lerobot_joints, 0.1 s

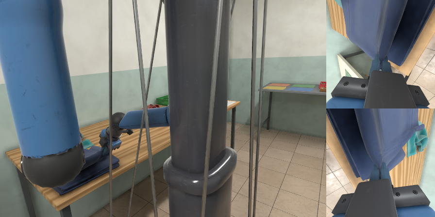R joints -23 -14 96 -20 -48 -57, 459 -113 85, 63 0 -78, 78 0 63, 8. L joints -27 -12 95 -23 -49 -53, 458 94 84, 63 0 -78, -78 0 -63, 9. Torso joints 836. Base. Camera -315 350 505, 63 -73 -26, -77 -64 -5
{"right_j1.pos": -23.5, "right_j2.pos": -13.5, "right_j3.pos": 95.7, "right_j4.pos": -20.1, "right_j5.pos": -47.6, "right_j6.pos": -57.4, "right_grip.pos": 8, "left_j1.pos": -27.2, "left_j2.pos": -12.4, "left_j3.pos": 94.6, "left_j4.pos": -22.6, "left_j5.pos": -49.0, "left_j6.pos": -52.7, "left_grip.pos": 10, "t1.pos": 836.1, "forward.pos": 0.0, "left.pos": 0.0, "turn_left.pos": 0.0}

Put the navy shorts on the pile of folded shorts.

{"right_j1.pos": -25.7, "right_j2.pos": -15.7, "right_j3.pos": 92.2, "right_j4.pos": -28.3, "right_j5.pos": -39.5, "right_j6.pos": -48.0, "right_grip.pos": 6, "left_j1.pos": -29.7, "left_j2.pos": -14.4, "left_j3.pos": 91.0, "left_j4.pos": -31.3, "left_j5.pos": -41.6, "left_j6.pos": -43.0, "left_grip.pos": 6, "t1.pos": 836.1, "forward.pos": 0.0, "left.pos": -0.2, "turn_left.pos": 0.0}
